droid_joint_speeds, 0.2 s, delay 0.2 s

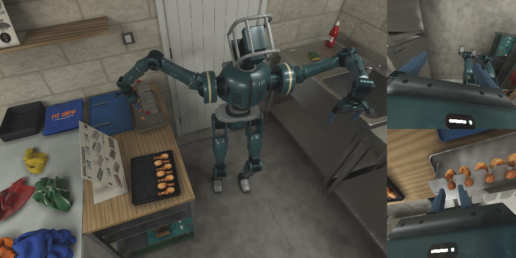R joints 18 127 -119 75 0 61 -31, -109 -672 1008, -4 20 -98, -97 -23 -1, 31. L joints -1 111 16 110 115 -95 24, 352 411 1171, 0 0 -100, 0 -100 0, 110. Torso joints 450. Base. Camera 1070 -349 1998, -68 2 -73, 9 99 -6

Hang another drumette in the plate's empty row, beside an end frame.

[0.01, -0.01, -0.01, -0.02, 0.00, 0.01, -0.01, 0.72, 0.02, -0.01, 0.00, 0.01, 0.00, -0.01, 0.01, 0.00, 0.000, 0.144, 0.024, -0.22]
